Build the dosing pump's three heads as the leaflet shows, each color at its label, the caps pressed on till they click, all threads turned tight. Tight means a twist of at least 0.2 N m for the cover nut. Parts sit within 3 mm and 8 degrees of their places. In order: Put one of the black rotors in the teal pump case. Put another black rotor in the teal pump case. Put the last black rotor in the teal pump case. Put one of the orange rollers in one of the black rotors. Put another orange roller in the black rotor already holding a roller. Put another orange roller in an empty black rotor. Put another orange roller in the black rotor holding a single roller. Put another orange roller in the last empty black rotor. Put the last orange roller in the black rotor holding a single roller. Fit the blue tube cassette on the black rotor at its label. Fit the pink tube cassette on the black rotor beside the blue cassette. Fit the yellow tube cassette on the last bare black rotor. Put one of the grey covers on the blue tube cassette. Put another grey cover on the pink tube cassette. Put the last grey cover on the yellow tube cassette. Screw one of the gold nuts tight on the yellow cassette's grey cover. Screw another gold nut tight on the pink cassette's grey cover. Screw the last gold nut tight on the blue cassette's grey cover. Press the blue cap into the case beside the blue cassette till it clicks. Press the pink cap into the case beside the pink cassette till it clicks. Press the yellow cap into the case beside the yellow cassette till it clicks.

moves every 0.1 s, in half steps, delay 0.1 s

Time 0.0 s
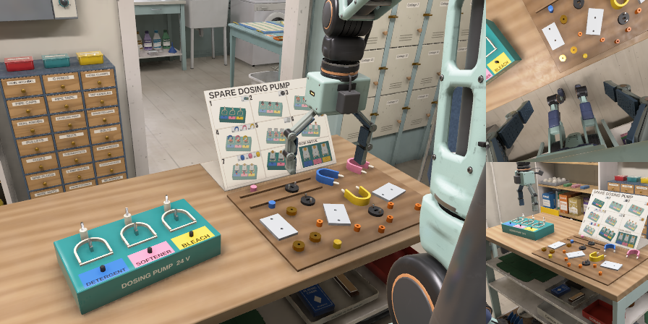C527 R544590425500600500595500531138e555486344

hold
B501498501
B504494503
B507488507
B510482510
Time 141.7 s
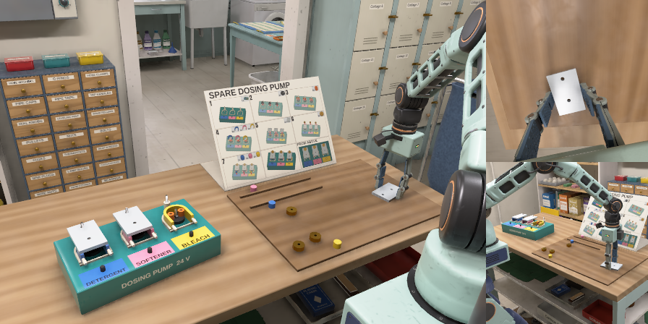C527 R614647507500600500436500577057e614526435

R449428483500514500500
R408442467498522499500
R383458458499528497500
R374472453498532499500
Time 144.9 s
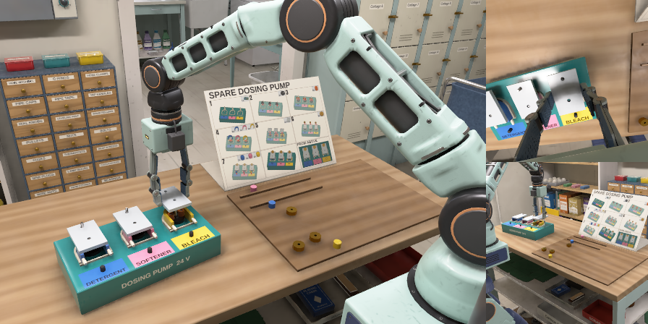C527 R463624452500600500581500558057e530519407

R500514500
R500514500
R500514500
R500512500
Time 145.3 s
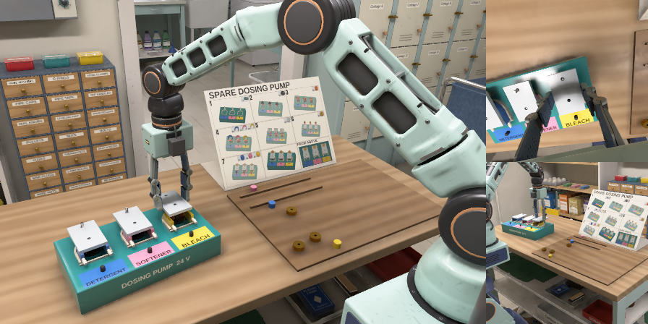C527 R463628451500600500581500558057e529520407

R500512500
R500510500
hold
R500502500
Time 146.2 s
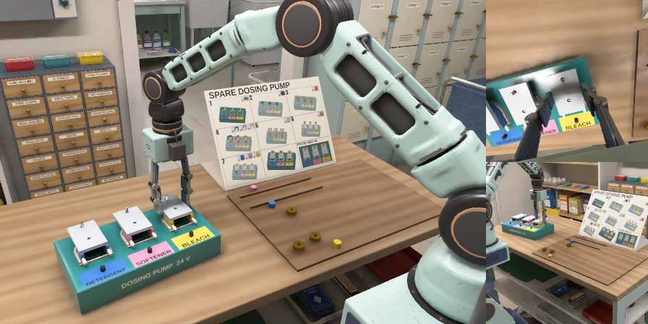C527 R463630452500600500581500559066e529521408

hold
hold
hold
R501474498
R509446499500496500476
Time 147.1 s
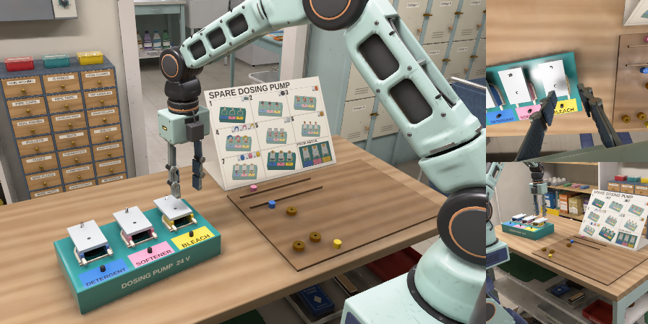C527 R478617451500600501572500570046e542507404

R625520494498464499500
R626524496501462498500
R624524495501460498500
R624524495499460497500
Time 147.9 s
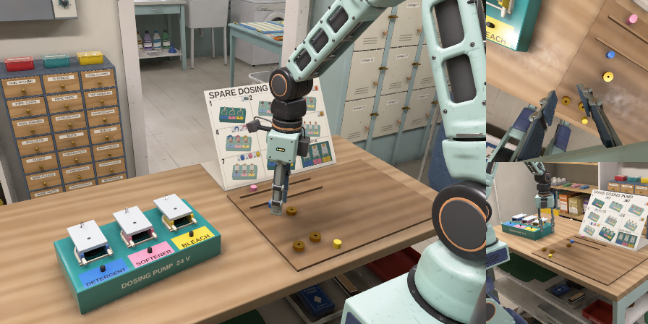C527 R533628449499600500522500598046e570494401

R598544497501468498500
R575550496501472498500
R545550498499478497500
R519540500501488498500
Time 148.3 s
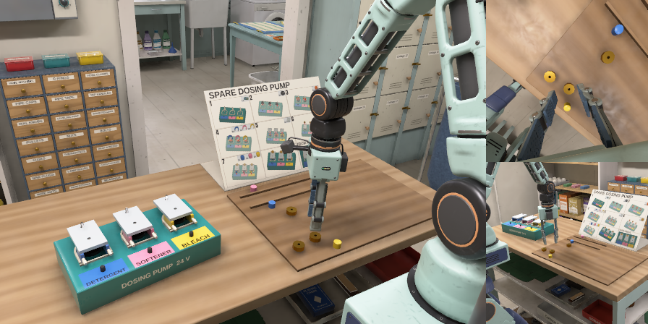C527 R550638449500600500501500600046e575495406

R506522500501494498500
R501506498
hold
hold
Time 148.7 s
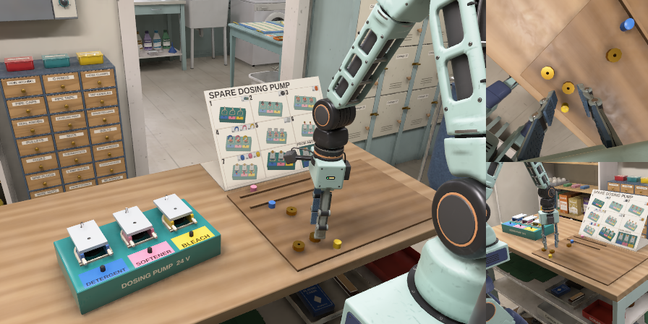C527 R550641449500600500498500600046e574497408

R499518504
R498534506500502500500
R498536506
R499526502
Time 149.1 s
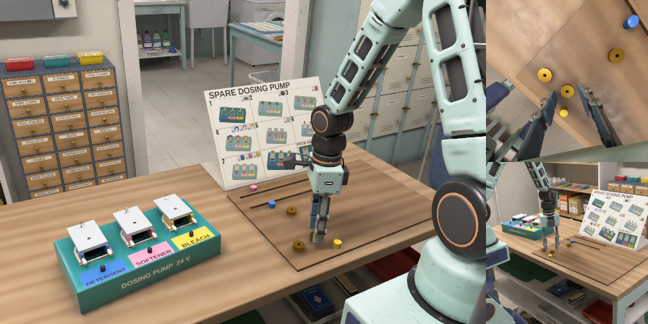C527 R550647450500600500499500600046e572500413

hold
R501504498
hold
R500500500
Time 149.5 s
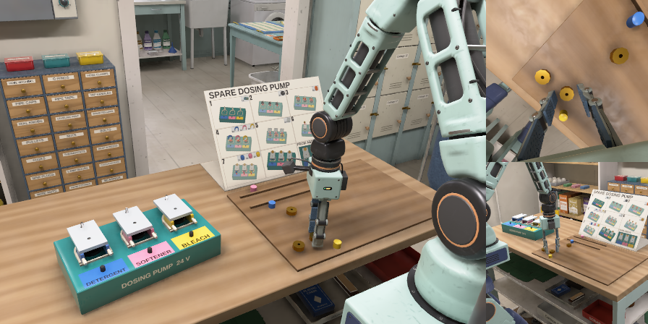C527 R550648449500600500499500600046e572501414

R500500500500500500471
hold
R500500500
hold
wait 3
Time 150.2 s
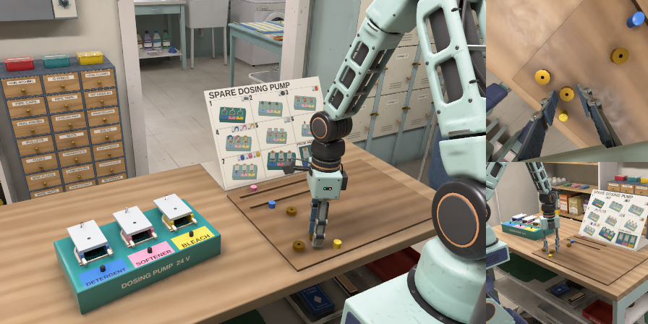C527 R550648449500600500499500600034e572501414

hold
hold
hold
hold
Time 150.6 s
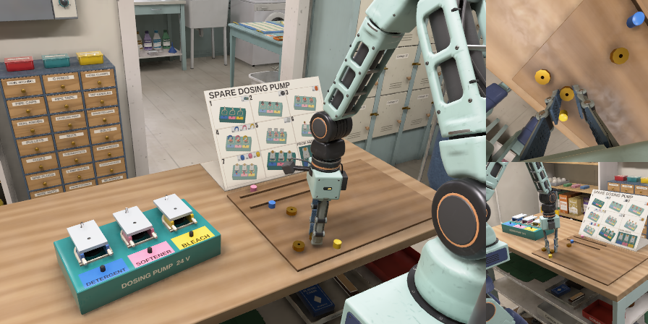C527 R550648449500600500499500600028e572501414

hold
R498472499500498500500
R491442501500492500500
R459426503500472500500
R424426506500450500500
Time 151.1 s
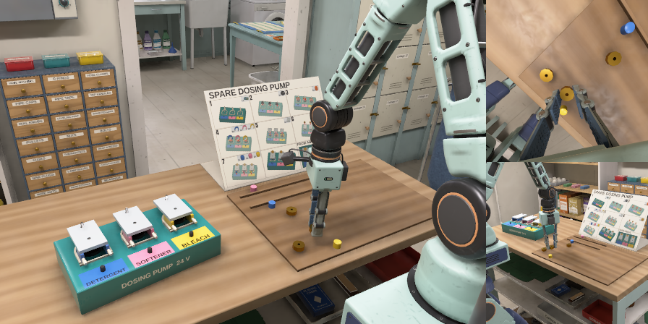C527 R546638450500600500489500599028e574496407

R396438509500434500500
R383454509499426502500
R377466509497418501500
R374468510499412502500
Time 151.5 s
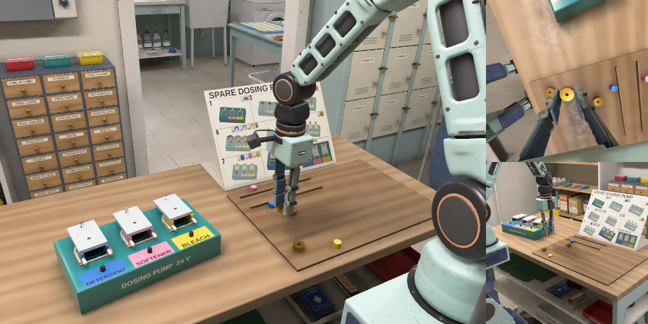C527 R522627451501600500438501579028e570497408

R376470511501410503500
R375468508501408503500
R373468508501406503500
R372470510499408502500
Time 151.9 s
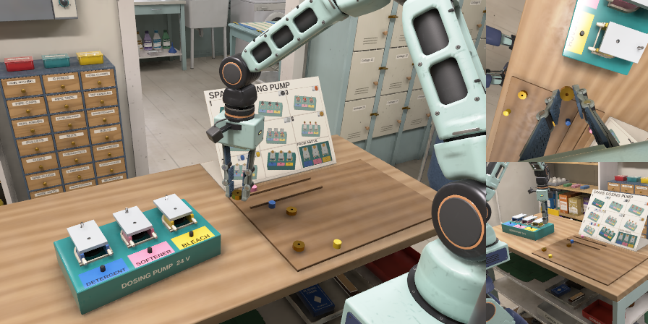C527 R494620453501600500402501521028e561505416

R376474511499414502500
R377478509501416503500
R390494507501424503500
R409514507501432503500
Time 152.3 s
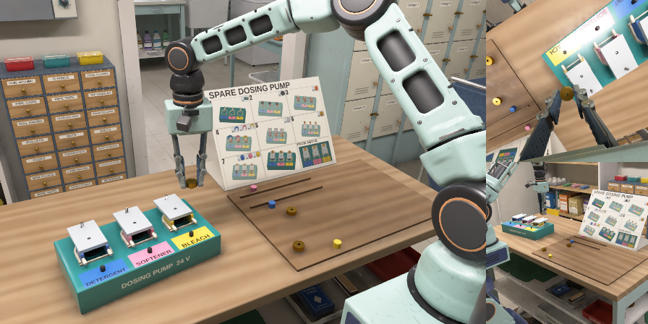C527 R469615455501600499409501459028e546520424

R443530506501452503500
R472532503503472503500
R491522501501486503500
hold
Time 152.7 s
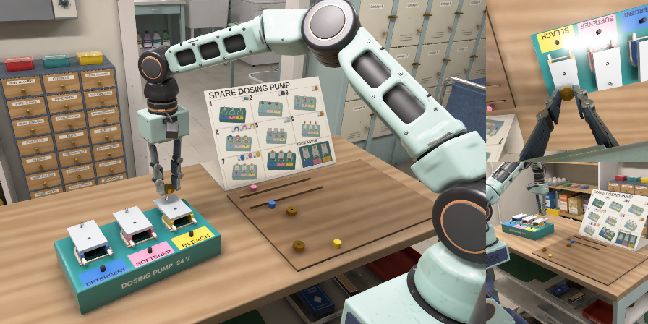C527 R460621455500600500422500437028e540528426

hold
hold
R494504511
R487510519
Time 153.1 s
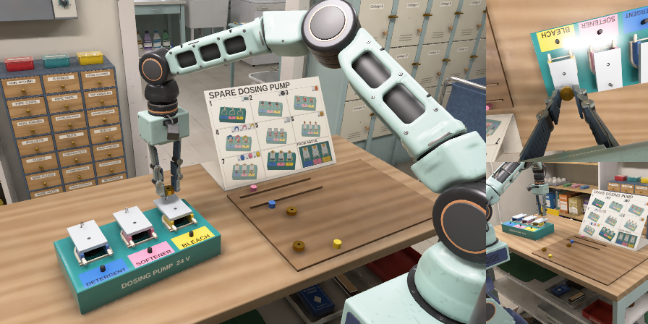C527 R460622456500600500422500437028e540529426

R489514513
R496512505502500501500
R501510503
R500510500
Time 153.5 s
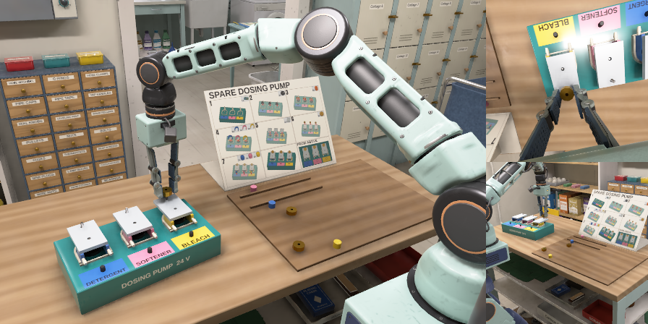C527 R459624458500600500422500437028e538532427

R500510500
R500508500
hold
hold
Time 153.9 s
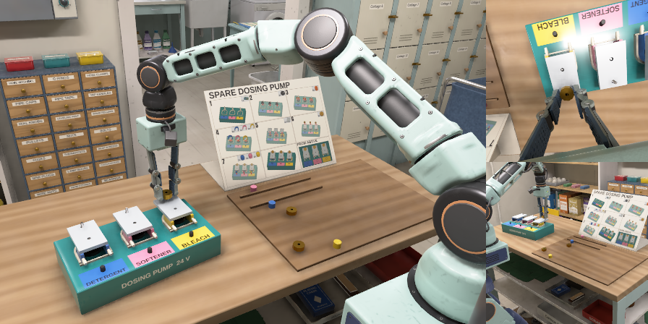C527 R459626458500600500422500437027e538532427

R501502503500550500500
R501502503500598500500
R501502503500616500500
R500502500500618500500
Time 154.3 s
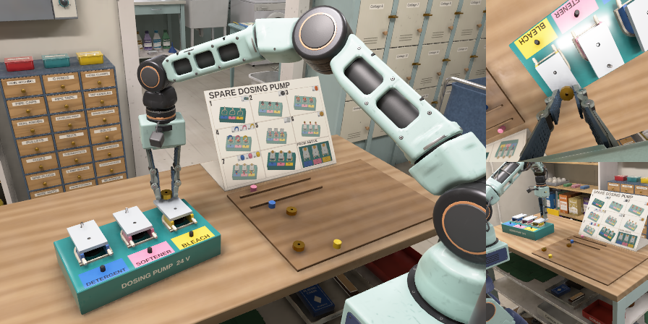C527 R459626458500600500400500490027e536530424

R500502500500618500500
R499502502500618500500
R499502502499618497500
R499502502499618497500
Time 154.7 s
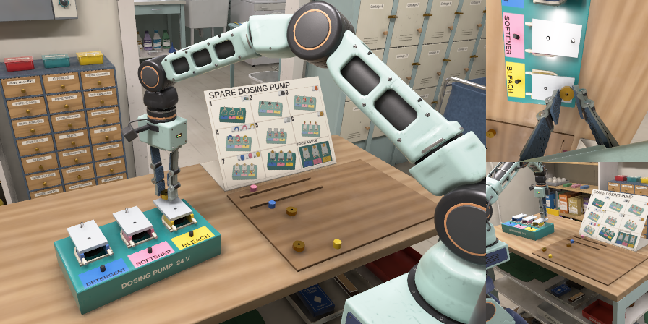C527 R459626458500600500429500571027e533528420

R499502502501618498500
R499502502500616500500
R499502502500618500500
R499502502501618498500
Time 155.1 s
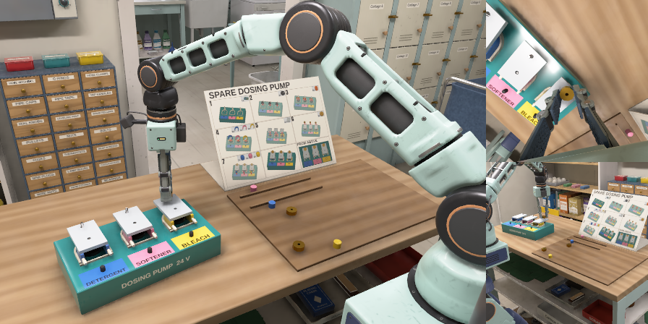C527 R459626458499600500511500599027e530526415

R499502502501618498500
R499502504501616498500
R499502504500618500500
R501502504501618498500
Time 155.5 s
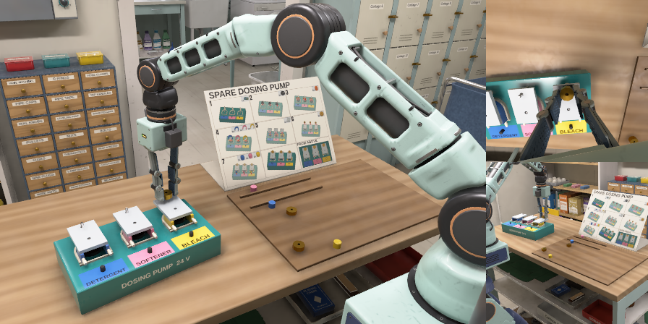C527 R459626458500600499584501554027e527526411

R501502504501616498500
R501502504501616498500
R501502503503618499500
R500502500501618498500
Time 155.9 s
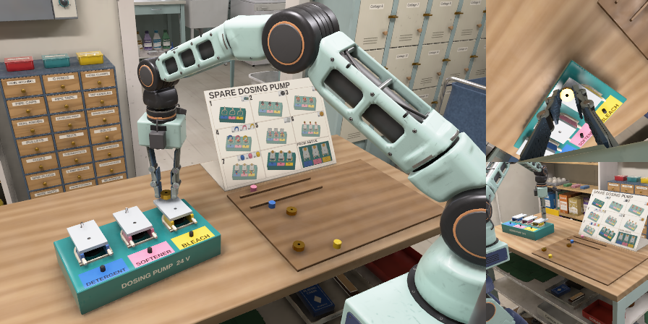C527 R459626458500600500595500469026e523526406

R499502502501616498500
R499502502501618498500
R499502502501618498500
R499502504501620498500
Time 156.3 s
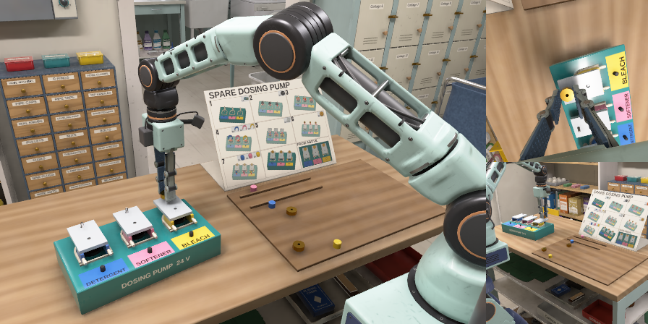C527 R459626458500600500537500407026e520527401

R499502504500616500500
R499502504500610500500
R498502506501568498500
hold
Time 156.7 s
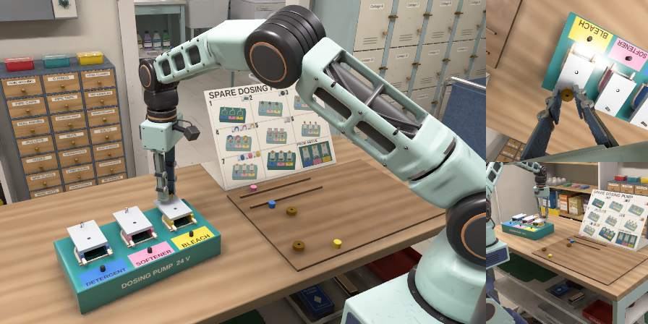C527 R459626457500600499465499406026e517529398

R500502506502504501500
hold
hold
R500502506502494501512
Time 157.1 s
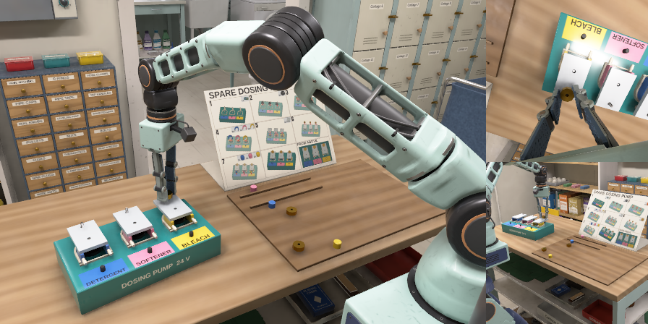C527 R459626457500600499463499407026e517529398

R500502506502482501500
R499502504500444500500
R498500499500408500500
R499500502502392501500
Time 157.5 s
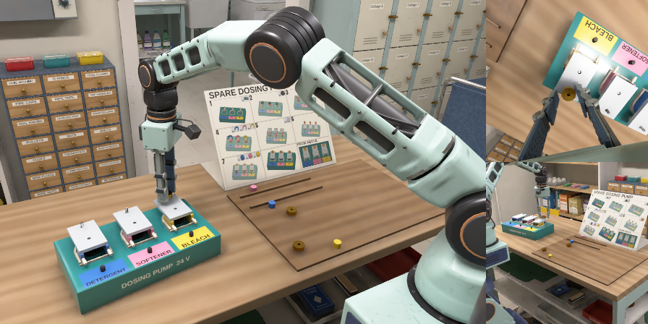C527 R459626458500600500501500400038e518528400

R500500500499388502500
R498500499500388500500
R497500501500390500500
R498500499500388500500
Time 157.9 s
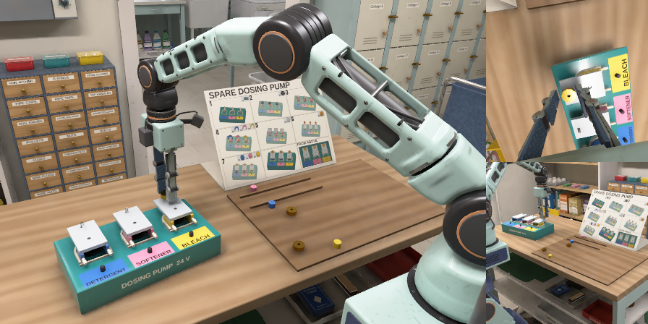C527 R458626458500600500575500434038e521527404

R500500500499388502500
R498500499499388502500
R498500499500390500500
R498500499500388500500
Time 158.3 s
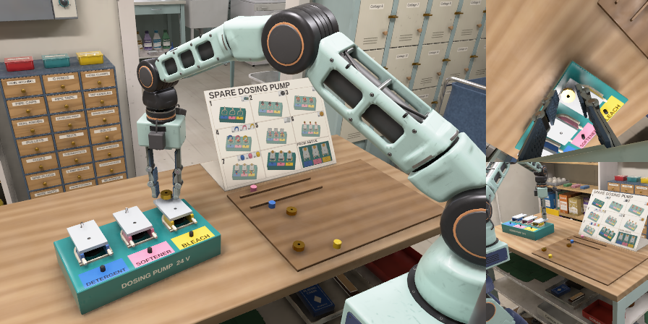C527 R458626459500600500599500512038e524527409

R501500498500388500500
R501500498500388500500
R499498497500390500500
R498500499500390500500
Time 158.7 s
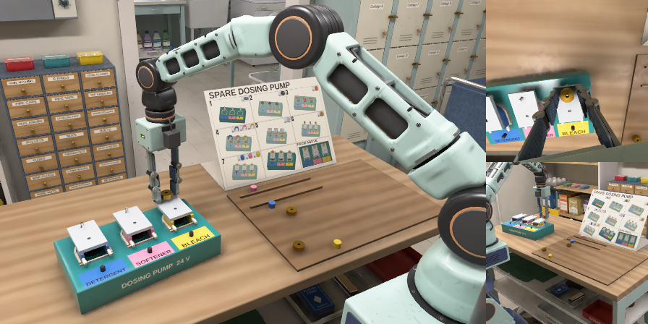C527 R458626458500600500557500582038e528527413

R500500500499390502500
R500500500499388502500
R501500498500390500500
R501502498500388500500
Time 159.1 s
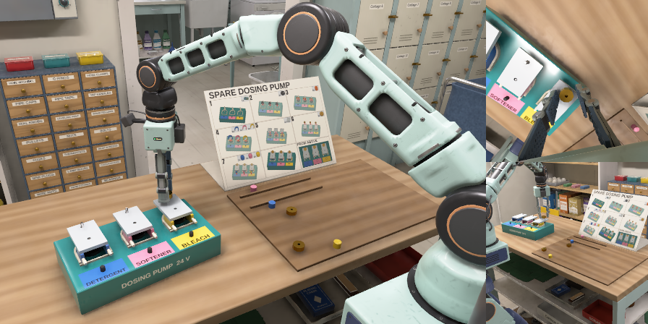C527 R458626458500600500477500597038e531528417

R500500500500388500500
R502500501500390500500
R500500500500390500500
R500500500499390502500
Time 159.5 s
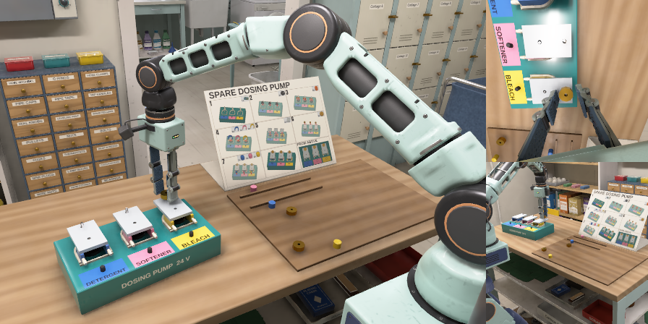C527 R458626458500600500412500548038e533529421

R500500500499390502500
R500500500502388501500
R498500499502396501500
R500500500500436500500
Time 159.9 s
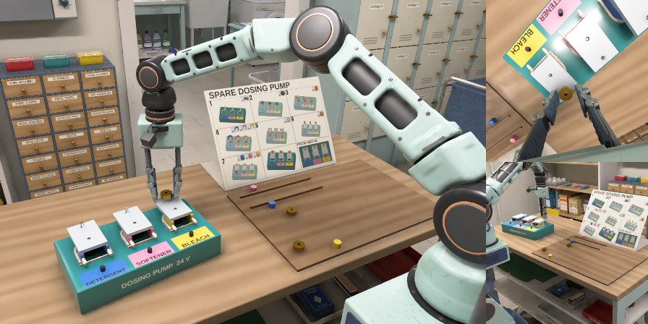C527 R458626458500600500405500469038e536531425

R500500500500478500500
hold
hold
R500500500500506500478
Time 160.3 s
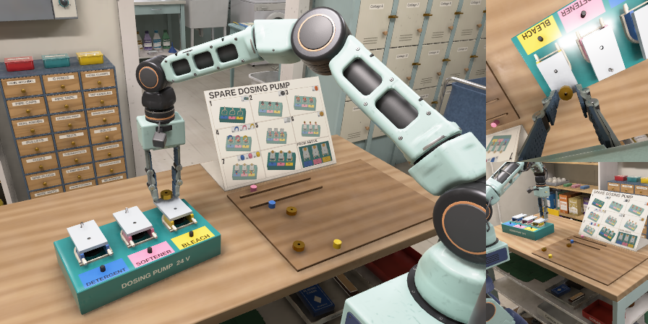C527 R458626458500600500409500459038e536531425

R500500500500518500500
R502500501500554500500
R502502501498590499500
R498500499498608499500
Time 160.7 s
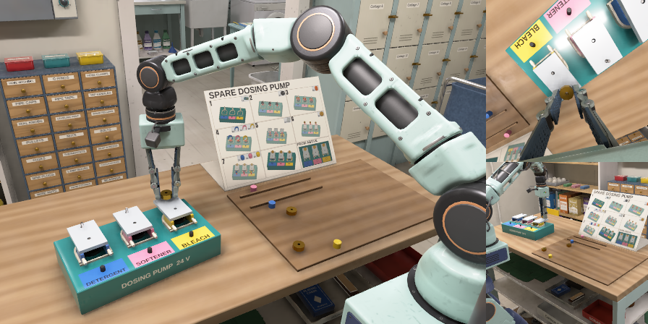C527 R459626458500600500400500497026e535530424

R500500500500612500500
R500500500500612500500
R500500500500612500500
R500502500501610498500
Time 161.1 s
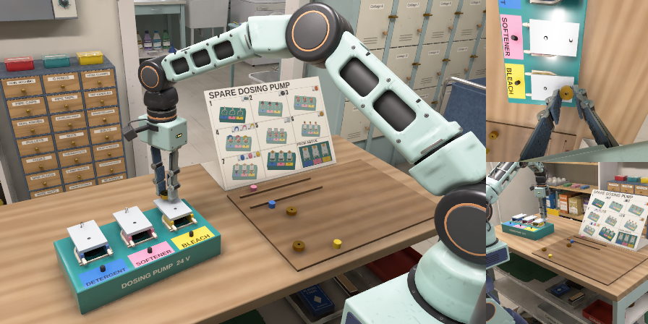C527 R459626458500600500431500572026e533528420

R500502500501612498500
R500502500500612500500
R500502500500610500500
R500502500501612498500
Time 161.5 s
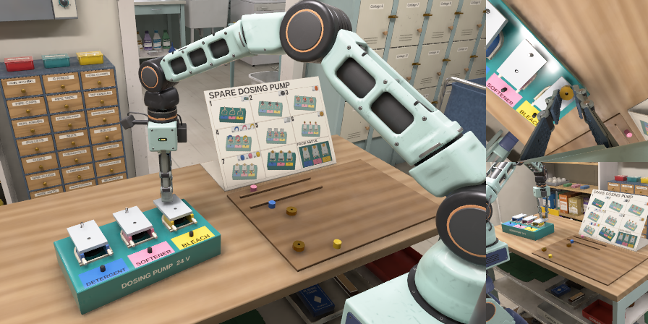C527 R459626458499600500507500600026e530526415

R502502501499612497500
R502502501498612499500
R502502501500612500500
R502502501501610498500
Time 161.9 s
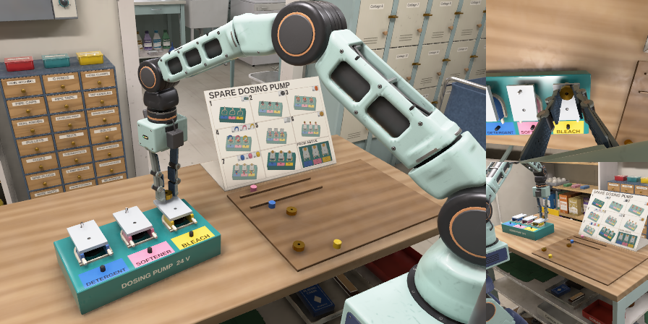C527 R459626457499600500579500561026e527525410

R502502501501612498500
R502502501500612500500
R504502501498612499500
R504502499499612497500
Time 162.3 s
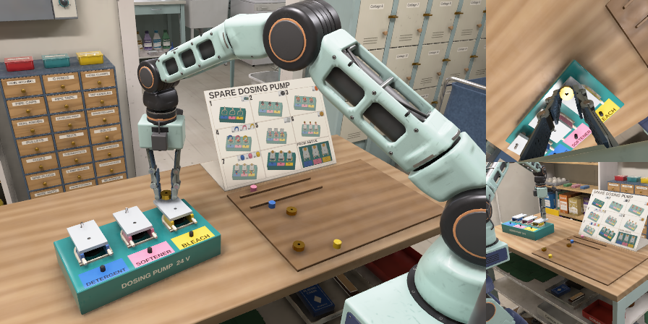C527 R458626457499600500598501482026e524525406

R504502499499612497500
R503502499499610497500
R503502499499612497500
R503502499499612497500
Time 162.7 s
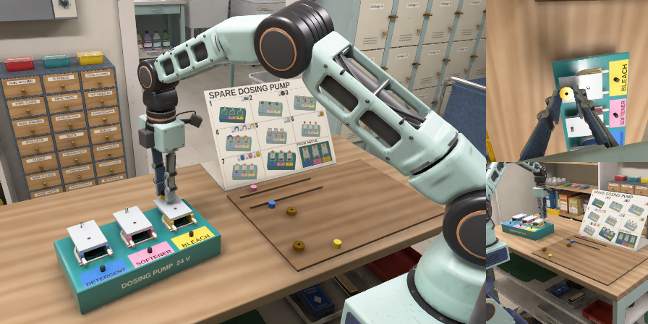C527 R458626457499600500552501414026e520526401

R503502499499610497500
R503502499499610497500
R503502499499604497500
R503502497499566497500
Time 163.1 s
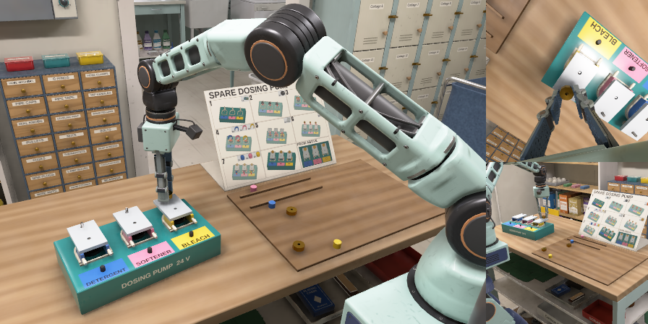C527 R458626458499600501473501404026e517528397

hold
R503502497498504499500
hold
R503502497498498499512
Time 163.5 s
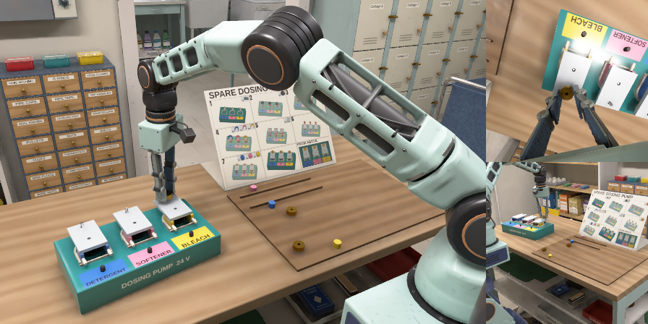C527 R458626458499600501463501407026e516529397

R503502497496494499500
R501502496498482499500
R501502498500446500500
R499500497500408500500
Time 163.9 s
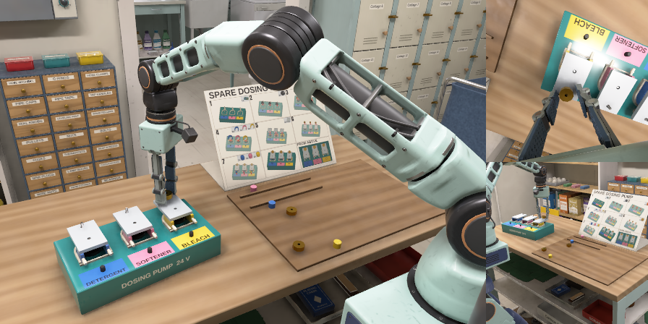C527 R458626457500600500481500402038e517528398

R498500499500392500500
R500500500500388500500
R500498500500388500500
R500498500500388500500
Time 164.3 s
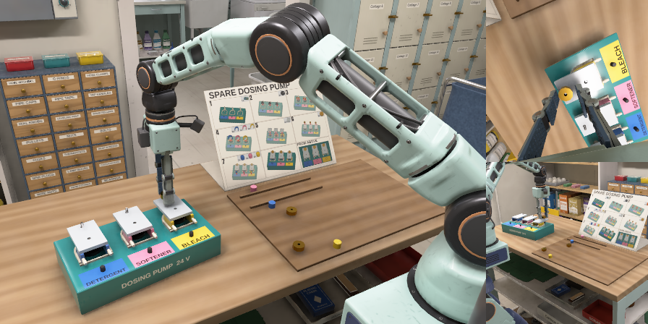C527 R458626457500600500560500420038e520527402

R501500498499388502500
R501500498499388502500
R502500501500390500500
R502500501500388500500
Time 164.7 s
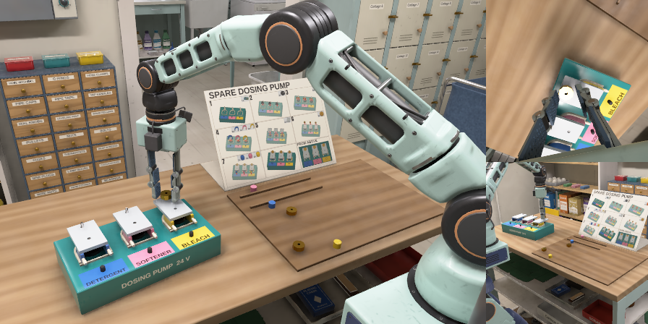C527 R459626457500600500600500491038e524526406

R500500500500388500500
R500500500499390502500
R500500500500390500500
R501500503500390500500
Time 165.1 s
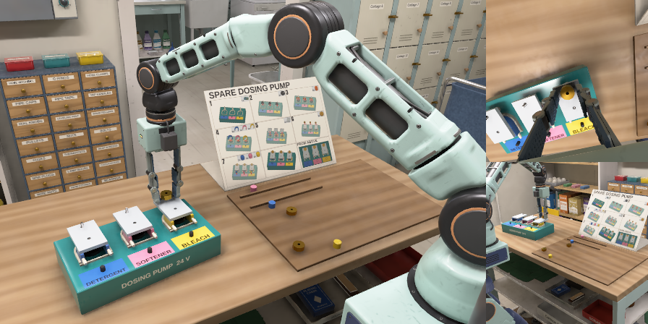C527 R459626457500600500573500568038e527525411

R500500500500390500500
R500500500499390502500
R500500500499388502500
R499500502500388500500
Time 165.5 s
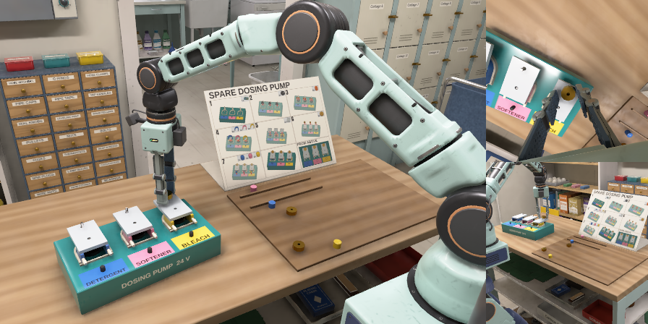C527 R459626457500600500498500600038e531526415

R499500502500388500500
R500500500500390500500
R500500500502390501500
R498500499501388503500
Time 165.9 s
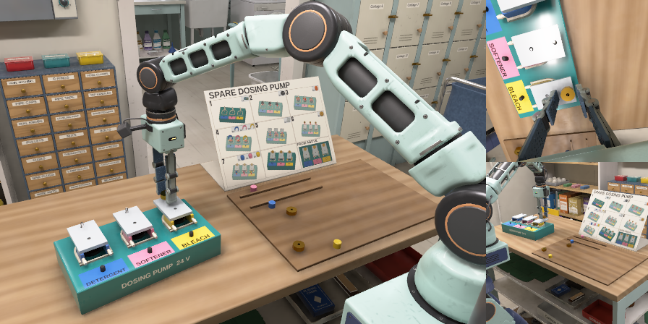C527 R459626457500600500425500566038e533528420

R498500499500388500500
R501500503500390500500
R500500500500390500500
R500500500500396500500
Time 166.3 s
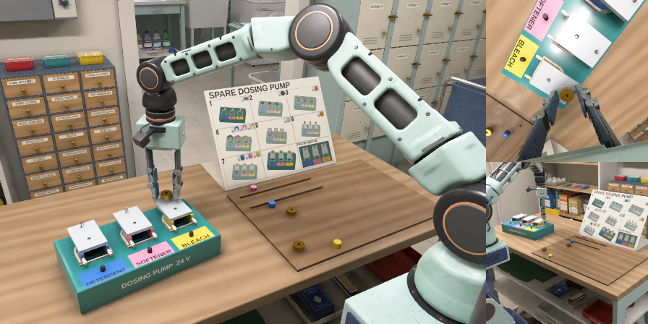C527 R459626457500600500401500488038e536530424

R500500500500436500500
R500500500500478500500
hold
hold
